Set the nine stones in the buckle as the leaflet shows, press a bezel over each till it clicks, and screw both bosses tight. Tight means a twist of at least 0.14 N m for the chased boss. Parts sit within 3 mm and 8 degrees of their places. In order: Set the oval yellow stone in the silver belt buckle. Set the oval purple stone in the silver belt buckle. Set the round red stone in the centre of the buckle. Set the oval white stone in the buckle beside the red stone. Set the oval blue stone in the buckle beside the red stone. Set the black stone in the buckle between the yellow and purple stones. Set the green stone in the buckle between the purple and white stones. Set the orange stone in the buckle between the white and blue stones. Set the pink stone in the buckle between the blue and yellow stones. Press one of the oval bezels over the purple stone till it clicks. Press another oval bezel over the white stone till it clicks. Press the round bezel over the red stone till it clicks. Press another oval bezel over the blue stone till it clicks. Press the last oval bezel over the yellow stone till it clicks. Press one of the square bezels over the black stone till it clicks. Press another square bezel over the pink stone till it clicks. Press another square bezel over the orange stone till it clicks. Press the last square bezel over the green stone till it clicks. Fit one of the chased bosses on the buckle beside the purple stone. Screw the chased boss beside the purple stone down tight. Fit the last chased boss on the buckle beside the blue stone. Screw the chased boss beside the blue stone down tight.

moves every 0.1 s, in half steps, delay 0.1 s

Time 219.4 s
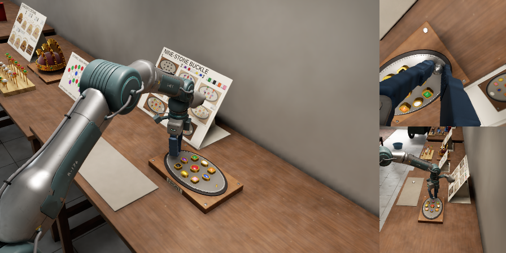C533 R496684496501600502531497595021e457583415

R509504487498612499500
R508504486498612499500
R506504485500612500500
R504504483498606499500
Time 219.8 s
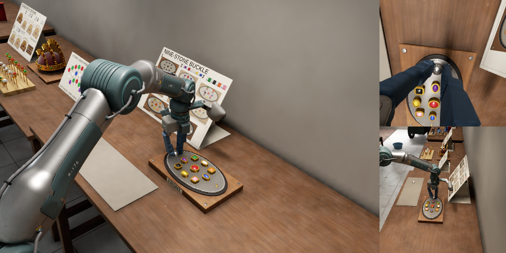C533 R497684495502600502590497543021e457582415

R502504484498598499500
R499504487497576500500
R500504490497552500500
R500504493498526499500
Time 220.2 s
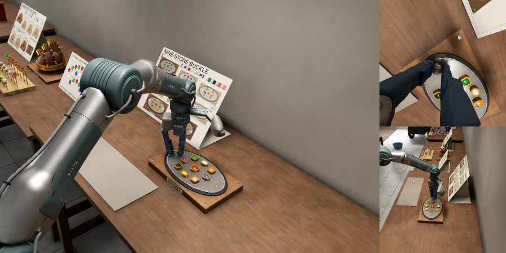C533 R498684493502600500598498482021e457581414

hold
R501504496500502500500
hold
hold
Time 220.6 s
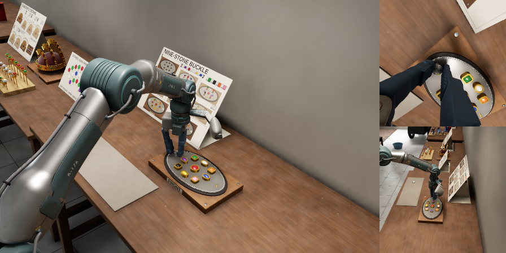C533 R498684492502600500597498475021e457581414

R501504496498500499510
R501504496498500499506
hold
hold
R500498497500498500500
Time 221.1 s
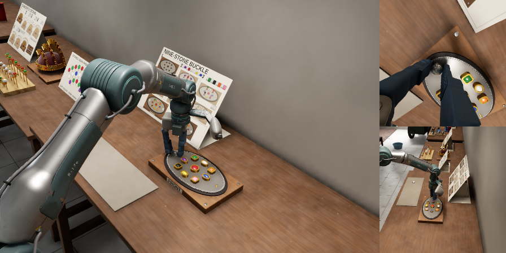C533 R498685492502600500597498475026e457582415

R501492498500484500500
R504490501500464500500
R504490505500436500500
R499492509502412501500
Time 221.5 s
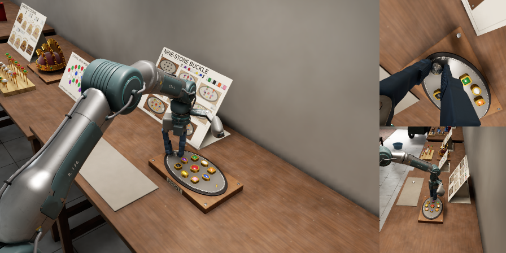C533 R498684492502600499599498488027e457582415

R496494509502396501500
R493494510501390498500
R491496509501388498500
R490496507500388500500
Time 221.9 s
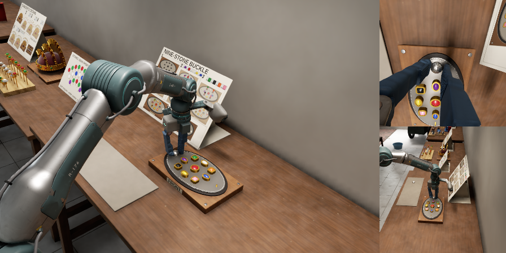C533 R498684495502600501583498555027e457583415

R489498505502388501500
R487498501502388501500
R485498497502388501500
R485496497502388501500
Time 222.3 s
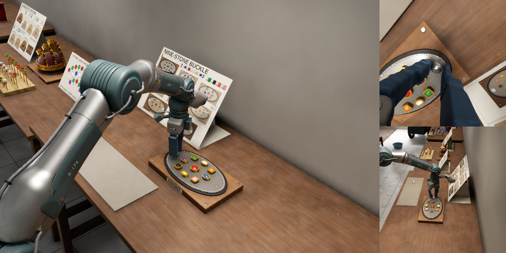C533 R496684496501600502516498599027e456583415

R486496495500388500500
R489498492500388500500
R489498487499388502500
R492498487499388502500
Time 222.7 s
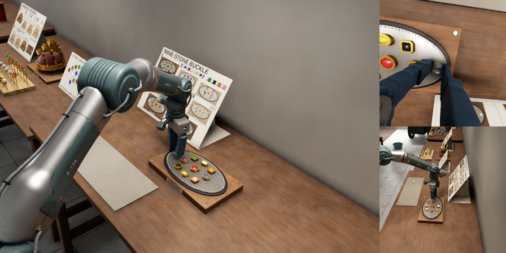C533 R493684496500600502439498579027e455581415

R493498485500386500500
R496498485500386500500
R500496483499388502500
R503496482499388502500
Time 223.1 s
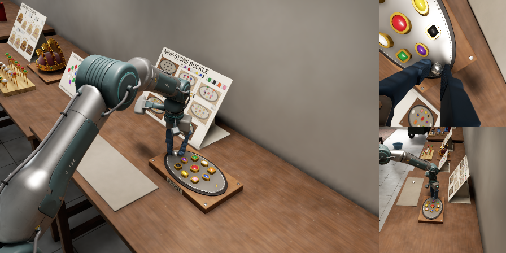C533 R491684493499600501400499508027e455579414

R504498483499388502500
R506498485500388500500
R509498487498388499500
R511498491498390499500
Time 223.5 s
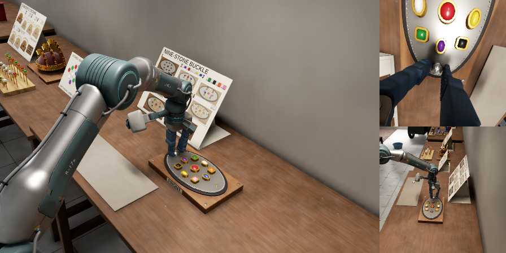C533 R492684491499600500426499433027e455578413

R512500494498394499500
R511502495500404500500
R508502499500426500500
R506502502500450500490
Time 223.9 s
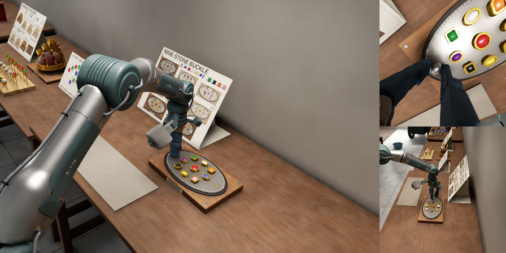C533 R495684489500600499493499400027e456579413

R503500502498474499500
R500498500
R498498499501500498500
R498498499
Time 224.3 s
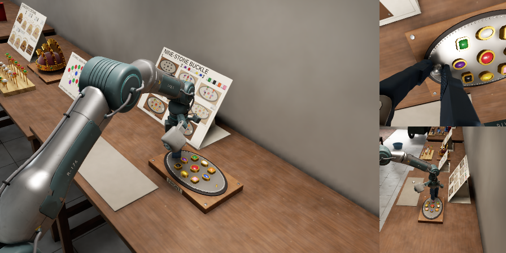C533 R496685490500600498517498402023e457580414

hold
R498498499500504500493
R497498498500518500500
R496500499497536500500
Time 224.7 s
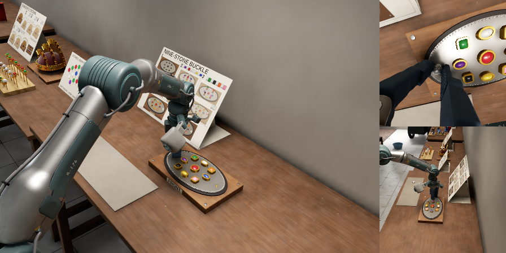C533 R496685490501600499517499401023e457580413

R493500500497564500500
R490500500500588500500
R490502503500604500500
R489502505500610503500
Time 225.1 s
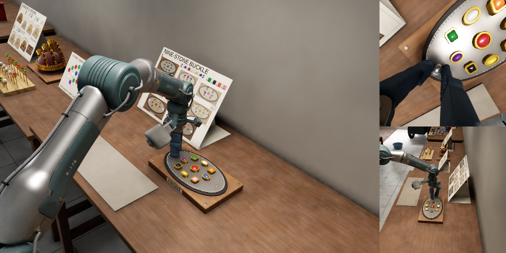C533 R494685490501600499474499404022e456580414

R493502507500612503500
R494502508502614501500
R497502510502614501500
R499502512502614501500
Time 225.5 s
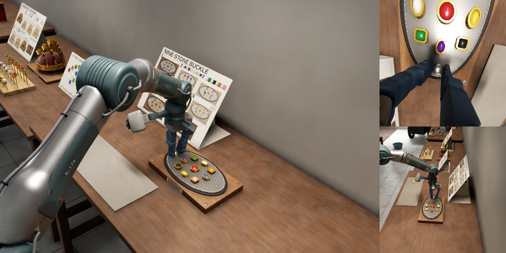C533 R492685491499600499418499443022e455580414

R502502511502614501500
R505502511504614501500
R507502510504614501500
R510502507503614500500
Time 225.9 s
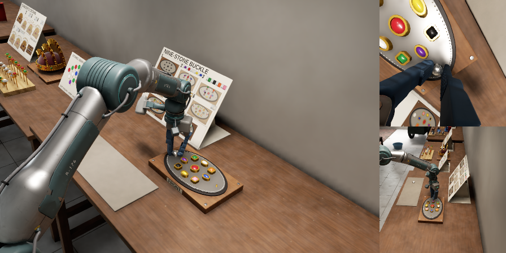C533 R492685493499600500402499522021e455581415

R513502507503614500500
R513502502503612500500
R514502500503612500500
R516502499501614498500
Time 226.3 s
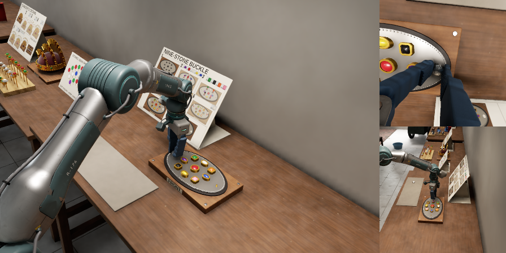C533 R493685496499600502459498591021e456582415

R516502494501614498500
R515502493501614498500
R513502489501614498500
R512502487500614497500
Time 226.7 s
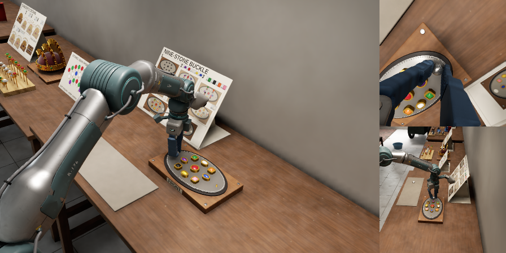C533 R496685496500600502539498592021e457583415

R510502485498614499500
R507502483498612499500
R504502483498608499500
R503502485498598499500
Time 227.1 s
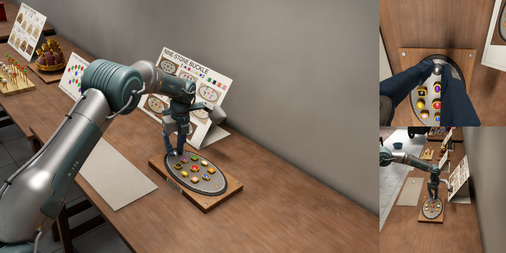C533 R497685494502600502594498534021e457582415

R502502487498576499500
R501502488498550499500
R500502493498526499500
hold
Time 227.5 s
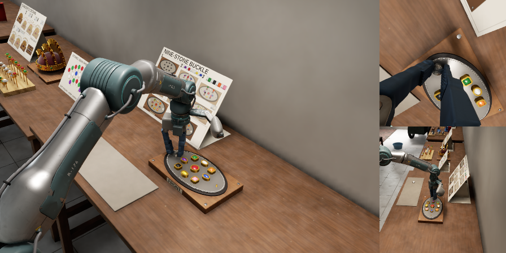C533 R498685493502600501598498480021e457581414

hold
R501502496498500499510
R501502496498500499505
hold
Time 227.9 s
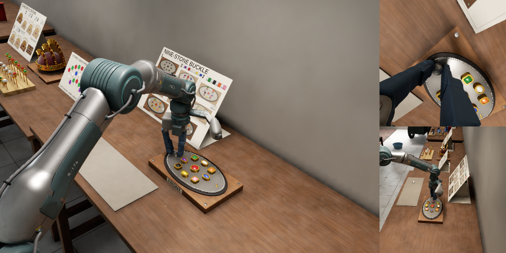C533 R498685493502600500597498475021e457582414

hold
R500498497500498500500
R501490498500484497500
R504484501501464496500
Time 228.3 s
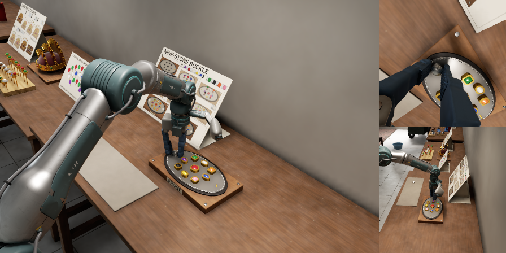C533 R498685492502600500597498477026e457582414

R502480504500436493500
R501484506500414490500
R497490510503400490500
R495494511504394491503
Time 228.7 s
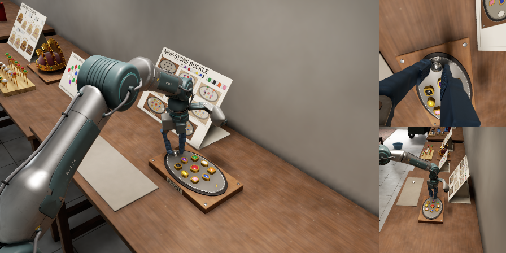C533 R498682494508600502596492527026e456580414

R493496510509390491500
R490500507510390493500
R489504505511396495500
R489510502510406497500
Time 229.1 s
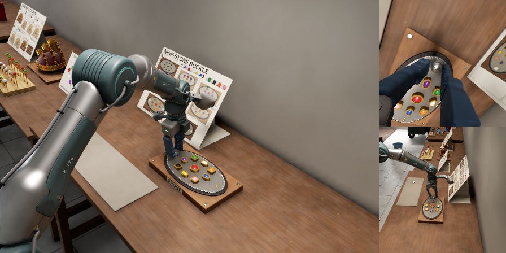C533 R497682496509599512556485582029e454576411

R491510499507428497500
R493506495504450501483
R496502495502474501500
hold
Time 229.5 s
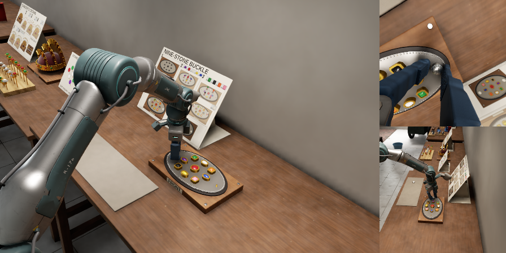C533 R495685497501598520502480598029e456574410

hold
hold
hold
R500498497497504500500
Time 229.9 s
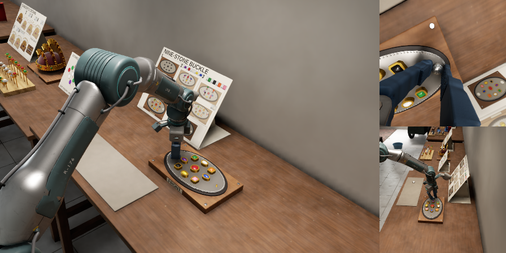C533 R495685496501598520501480598023e456574410

R501498496497516500500
R503498495500534500500
R506498495500558500500
R507498493499580502500
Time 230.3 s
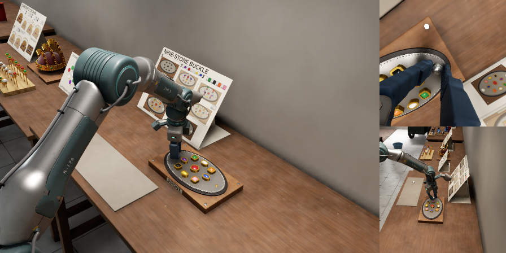C533 R496685496504598520517480596023e456574410

R507498490497594500500
R507498490498600499500
R505498489498598499500
R505498489500590500500
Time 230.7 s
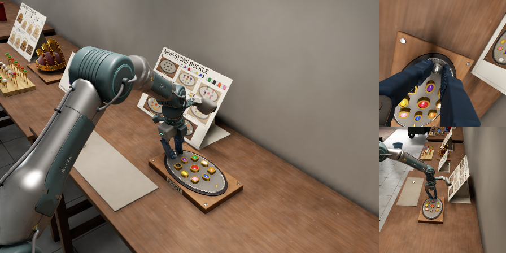C533 R497685495514598515567480571023e453574411

R503498490500572500500
R500498493499550502500
R501498496497526500500
hold
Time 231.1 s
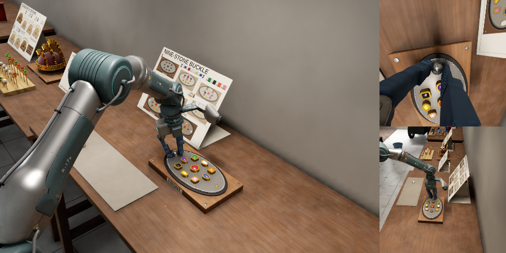C533 R498685494519598506594480529024e452576413

hold
R500496497502516501500
R500496497502530501500
R500496497500536500500
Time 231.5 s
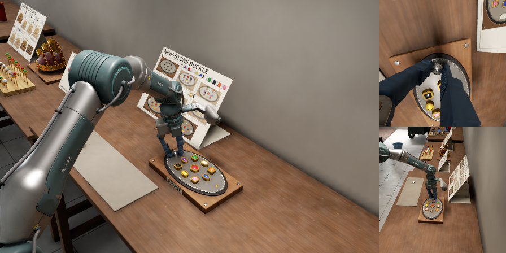C533 R498685493519598504596480518024e452577413

R500496497500532500500
R500496497500520500500
hold
R501496498502504501500
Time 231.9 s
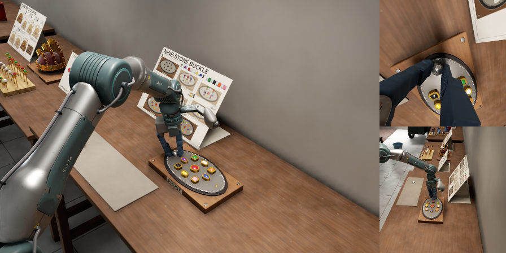C533 R498685493520598500598480501023e452578415

hold
hold
R501496498500502500510
R501496498500502500506
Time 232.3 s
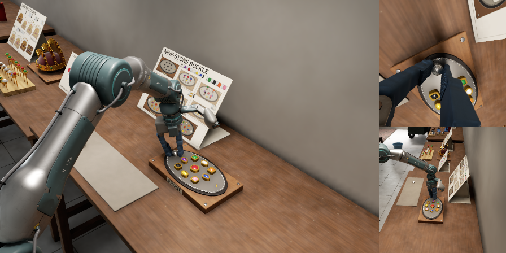C533 R498685493520598500598480500023e452578415

hold
hold
R497496498
R497480498
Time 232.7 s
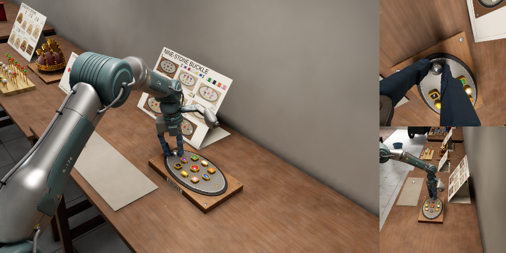C533 R498685493520598500598480499029e452578415

R490462500500494500500
R461454507500474503500
R428458515500452503500
R403468519500436500500
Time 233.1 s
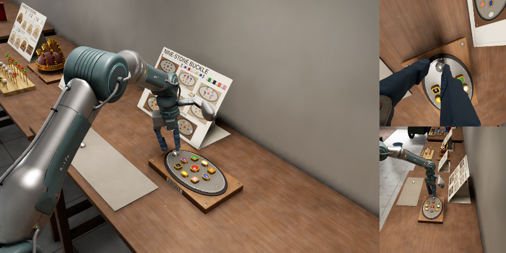C533 R495679494519598501598481507029e450575413

R393478522500430500500
R389486521499428502500
R389490521500428503500
R389494521500428503500
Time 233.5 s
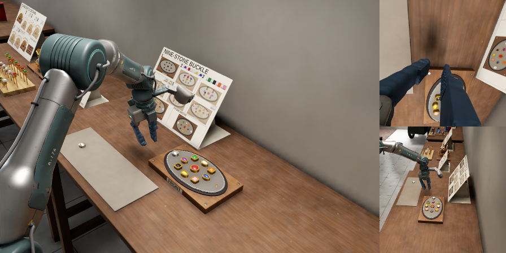C533 R474675499517598509583481552029e439568411

R390496520500428503500
R388500519500428503500
R388502519500428503500
R387506517502428501500
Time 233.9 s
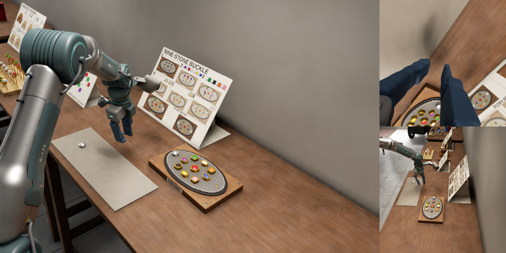C533 R447674504508598516539482590029e430565411

R387510517502430501500
R388516516499430502500
R391520515499430502500
R397528513500436503500
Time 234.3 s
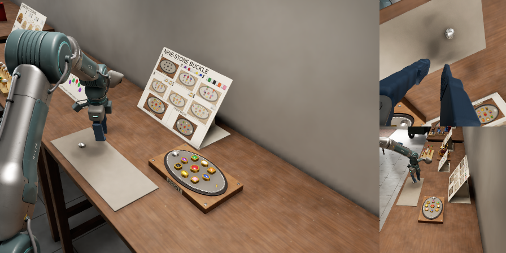C533 R423677508500598517489483598029e422567413

R410534509500444503500
R439536506500460503500
R467534501500478503500
R488518499
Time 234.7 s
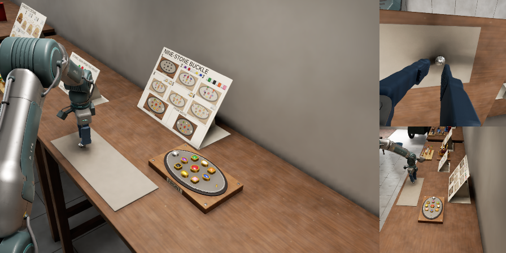C533 R407685511494599516455483588029e415572418

hold
R501496498500500500500
R502498497500500500500
R500500497
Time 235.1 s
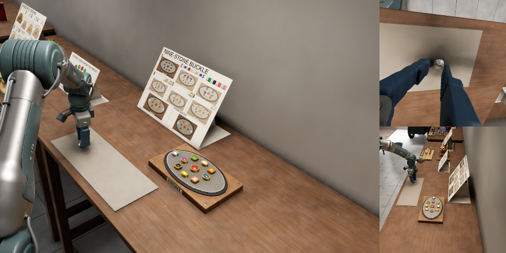C533 R406687511493599516454483587029e415574419

R494506501
R487516505500502500500
R489524505
R496526499
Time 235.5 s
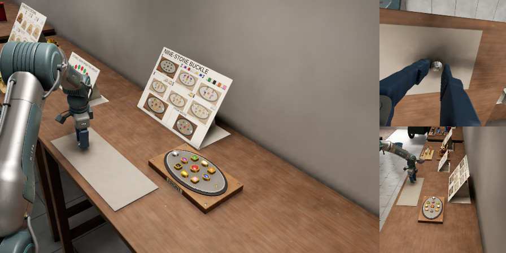C533 R404690512493599515455483587029e414576420

R501516496
R501506496500500500483
hold
hold
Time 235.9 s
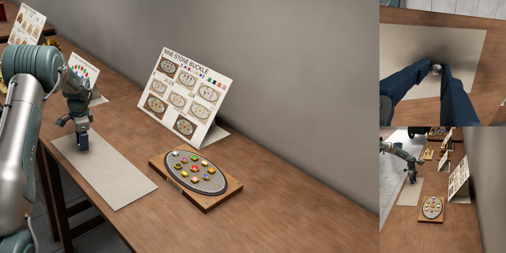C533 R404692512493599515455483588028e413578421

hold
hold
hold
R500496497
R501480496
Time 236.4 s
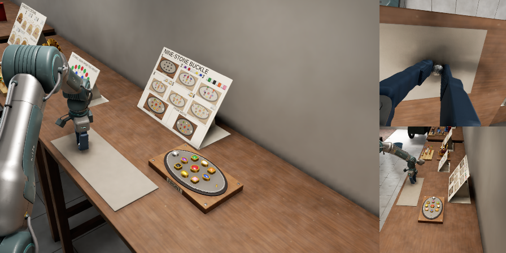C533 R404693512493599515455483588023e413578422

R506460495500496500500
R533442482502480501500
R563436467502462501500
R588444452499446502500
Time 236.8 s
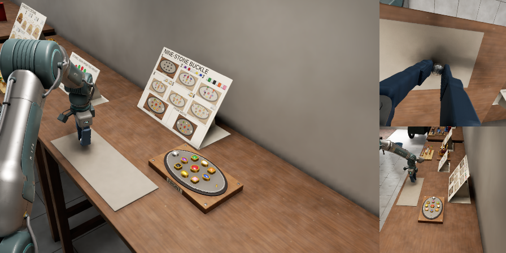C533 R407687511492599515450483585023e415574419

R600458446497438500500
R604472444497436500500
R605478442499434502500
R606480441499434502500
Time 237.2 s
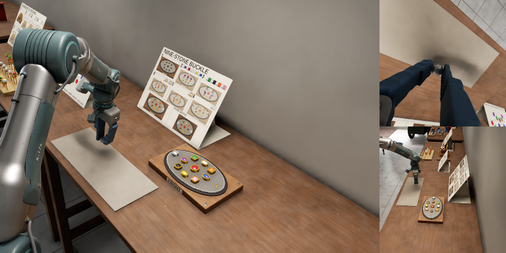C533 R429677499486598510416483551023e426566412

R609484440498434499500
R611486441498434499500
R611488441498434499500
R611490441498434499500
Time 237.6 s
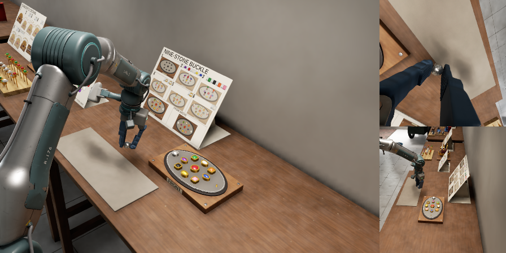C533 R449675488483598503402483512023e438563407

R611492441498434499500
R611496441498434499500
R612498443498434499500
R614498444498436499500
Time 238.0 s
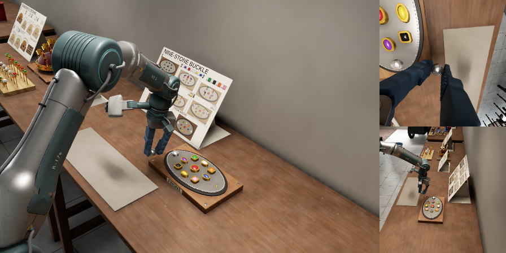C533 R475674475483598494410482460023e448564404

R614500444498436496500
R614502444498436496500
R613504445500434497500
R614506447500434497500
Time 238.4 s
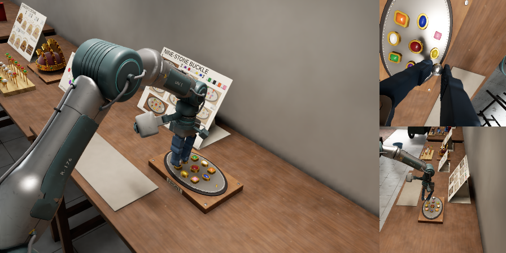C533 R498674464488598487438483424023e458567401

R614510447500436497500
R608514452500440497500
R597518457500446497500
R570522467500460497500
